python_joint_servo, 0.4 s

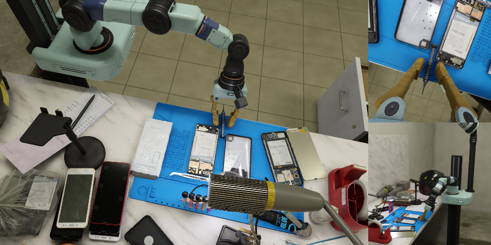R joints 6 70 40 -26 67 -93, 483 -132 21, 5 -41 -91, -99 -12 0, 26. Torso joints 636. Camera 420 -546 719, -6 48 -88, 98 20 4
arm.servo_j([0.099, 1.215, 0.695, -0.447, 1.174, -1.623])
arm.gripper.move(0.026)
torso.move(0.636)

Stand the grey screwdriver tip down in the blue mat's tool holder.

arm.servo_j([0.099, 1.220, 0.698, -0.449, 1.165, -1.619])
arm.gripper.move(0.014)
